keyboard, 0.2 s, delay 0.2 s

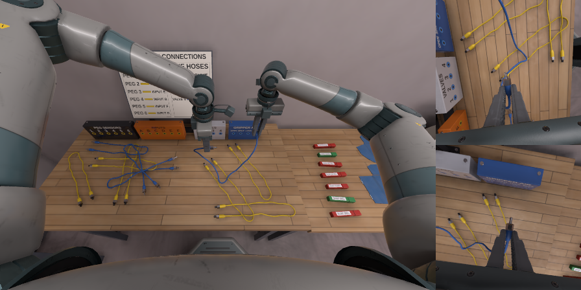R 172 499 456, 0 100 0, 100 0 2, 12. L -45 501 376, 0 100 -1, 6 -1 -100, 12. Base. Head 0 52. Camera 702, 0 79 61, 100 0 0

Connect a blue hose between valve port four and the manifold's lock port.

R> d5 r2 w3 x12 L> r2 w16 q18 x12
